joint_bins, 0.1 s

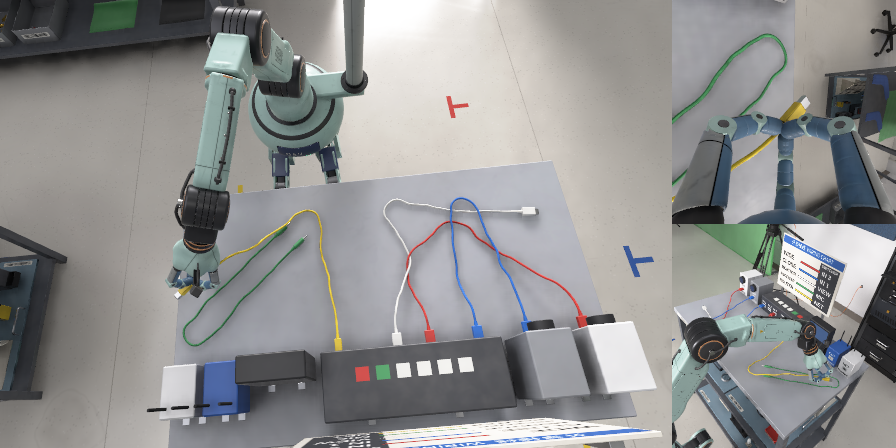R joints 13 12 80 -23 54 115, 585 -209 88, 27 -43 -86, -48 -84 26, 1, tips 0 -10 133, 4 3 130, -8 7 133. Torso joints 20. Base. Camera 845 147 948, -39 -3 -92, 8 99 -7

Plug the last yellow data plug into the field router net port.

128 128 128 128 128 128 0 128 128 128 128 128 128 128 128 128 128 128 124 128
